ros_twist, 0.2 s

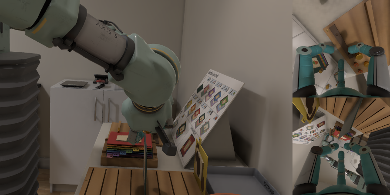R 497 -242 978, 8 81 -58, -99 11 2, 16, tips 0 -16 146, 14 8 146, -13 8 146. L 605 215 848, 0 0 -100, -100 8 0, 39, tips 0 27 133, 24 -14 132, -24 -14 132. Base. Camera 414 -905 1168, 12 98 -18, 99 -11 6

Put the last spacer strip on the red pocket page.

right_twist: {linear: {x: 0.014, y: -0.018, z: -0.034}, angular: {x: -0.02, y: -0.03, z: 0.07}}
right_gripper: {position: 0.017}
right_thumb: {thumb_x: 0.000, thumb_y: 0.000, thumb_z: 0.000}
right_index: {index_x: 0.000, index_y: 0.000, index_z: 0.000}
right_middle: {middle_x: 0.000, middle_y: 0.000, middle_z: 0.000}
left_twist: {linear: {x: 0.000, y: 0.000, z: 0.000}, angular: {x: 0.00, y: 0.00, z: 0.00}}
left_gripper: {position: 0.039}
left_thumb: {thumb_x: 0.000, thumb_y: 0.000, thumb_z: 0.000}
left_index: {index_x: 0.000, index_y: 0.000, index_z: 0.000}
left_middle: {middle_x: 0.000, middle_y: 0.000, middle_z: 0.000}
cmd_vel: {linear: {x: 0.000, y: 0.000}, angular: {z: 0.00}}
